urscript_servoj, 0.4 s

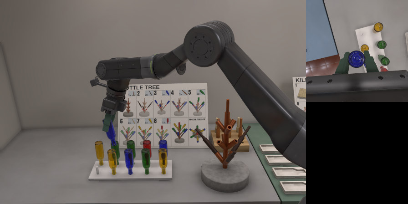R joints -9 57 42 11 66 -24, 793 96 234, 22 22 -95, 51 -86 -8, 32. Torso joints 491. Base. Camera -10 685 712, 64 -67 -37, -73 -68 -5
servoj([-0.1612, 0.9989, 0.7300, 0.1986, 1.1593, -0.4215])
rq_move(180)
set_torso([0.491])
set_base([0.000, 0.000, 0.0000])

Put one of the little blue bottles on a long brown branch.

servoj([-0.0591, 0.9362, 0.7620, 0.1437, 1.4330, -0.4361])
rq_move(255)
set_base([0.000, 0.000, 0.0001])
